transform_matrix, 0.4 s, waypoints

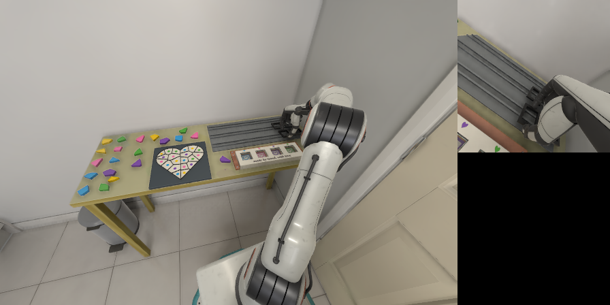R 619 -429 38, 0 9 -100, 100 -4 0, 30, tips 21 31 177, 21 103 178, 9 61 96, -14 57 86, -30 57 77. Base. Camera 18 126 603, 68 -25 -69, -34 -94 0
matrix: 0.040 0.999 0.005 0.619 0.995 -0.040 0.092 -0.429 0.092 0.001 -0.996 0.038; gripper: 0.030; thumb: 0.021 0.031 0.177; index: 0.021 0.103 0.178; middle: 0.009 0.061 0.096; ring: -0.014 0.057 0.086; little: -0.030 0.057 0.077
base: 0.000 0.000 0.000

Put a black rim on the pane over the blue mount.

matrix: 0.044 0.999 0.009 0.613 0.995 -0.044 0.092 -0.412 0.092 0.004 -0.996 0.058; gripper: 0.015; thumb: 0.022 0.038 0.176; index: 0.022 0.096 0.177; middle: 0.009 0.063 0.094; ring: -0.015 0.059 0.083; little: -0.029 0.057 0.076
